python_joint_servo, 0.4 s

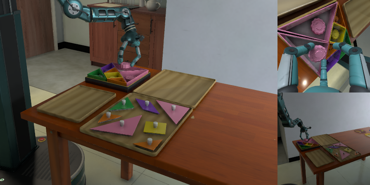R joints -38 24 65 -32 -75 -164, 459 160 81, -12 -52 -85, -94 -22 26, 60, tips 0 -38 153, 33 19 152, -33 19 153. Torso joints 750. Base. Camera 828 -1194 530, -19 90 -40, 97 23 4
arm.servo_j([-0.663, 0.413, 1.137, -0.567, -1.302, -2.868])
arm.gripper.move(0.060)
arm.move_thumb(0.000, -0.038, 0.153)
arm.move_index(0.033, 0.019, 0.152)
arm.move_middle(-0.033, 0.019, 0.153)
torso.move(0.750)
base.move(0.000, 0.000, 0.000)

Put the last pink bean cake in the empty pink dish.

arm.servo_j([-0.666, 0.424, 1.067, -0.577, -1.253, -2.829])
arm.gripper.move(0.058)
arm.move_thumb(0.000, -0.037, 0.153)
arm.move_index(0.032, 0.019, 0.152)
arm.move_middle(-0.032, 0.018, 0.153)
